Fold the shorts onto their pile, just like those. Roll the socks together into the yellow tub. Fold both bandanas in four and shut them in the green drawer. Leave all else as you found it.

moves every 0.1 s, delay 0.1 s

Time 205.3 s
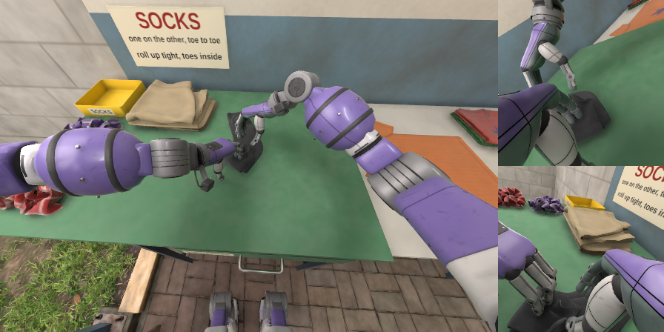C555 R497597346477594476423498564039t515520624i521574625m504574625r487575622e571567286 L483606324511598514442518421073t515497624i521409625m504409625r487409622e393545276 E500555

R515496494509498503500
R517496492509498503500
R519496490509498503500
R521496488509498503500t500499500
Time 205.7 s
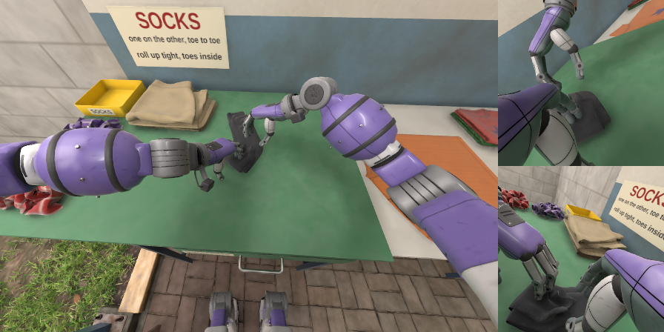C555 R503595343474596489421486560040t515520624i521574625m504574625r487575622e580569280 L483606324511598514442518421073t515497624i521409625m504409625r487409622e393545276 E500555

R524497486510497503500
R525498484510497503500
R528498481509498503500
R529498480508498503500i500501500m500501500r500501500
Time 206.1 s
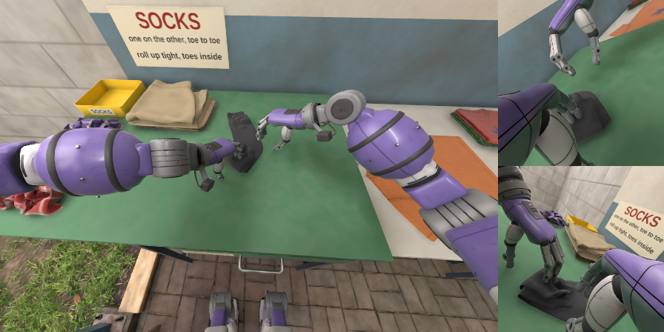C555 R514594337470595502420473554040t515519624i521574625m504574625r487575622e591571269 L483606324511598514442518421073t515497624i521409625m504409625r487409622e393545276 E500555

R531499478509497503500
R533500476509497503500
R534500474509498503500
R533500474509498503500
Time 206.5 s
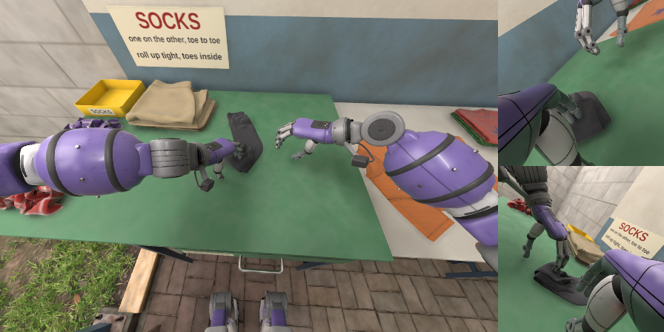C555 R528593327465593515420463547041t515519624i521575625m504575625r487576622e604569253 L483606324511598514442518421073t515497624i521409625m504409625r487409622e393545276 E500555

R520500484
R507501495
hold
R500500501500500500500
